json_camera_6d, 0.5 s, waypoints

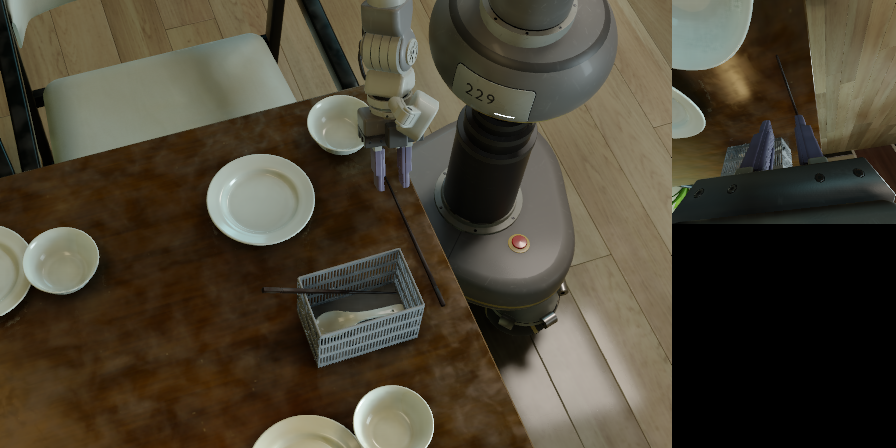R 89 -72 1798, 4 86 51, 98 -15 17, 30. Camera 1563, 4 -52 -85
{"arm": {"position": [0.089, -0.072, 1.798], "rotation": [-0.218, -0.488, 0.845, 0.975, -0.146, 0.167], "gripper": 0.030}}

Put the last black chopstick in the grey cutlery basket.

{"arm": {"position": [0.099, -0.073, 1.822], "rotation": [-0.304, -0.477, 0.825, 0.946, -0.254, 0.202], "gripper": 0.030}}
